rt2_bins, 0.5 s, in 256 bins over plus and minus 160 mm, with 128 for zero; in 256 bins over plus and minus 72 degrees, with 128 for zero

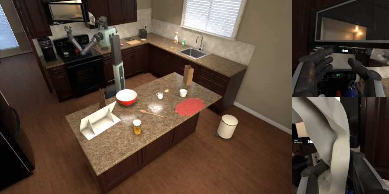R 595 -267 1562, 99 6 16, 6 -100 2, 2, tips 0 -22 144, 23 -3 145, 0 -3 146, -23 -3 145. L 595 348 1575, 73 -60 33, -64 -77 1, 36, tips 0 28 145, 23 -27 146, 0 -26 147, -23 -27 146. Base. Camera -1997 2423 2303, 38 -72 -59, -89 -46 0

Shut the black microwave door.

0 128 128 128 128 128 128 255 128 128 128 128 128 128 128 128 128 128 128 128 129 126 130 128 128 128 180 128 128 128 128 128 128 128 128 128 128 128 128 128 128 128
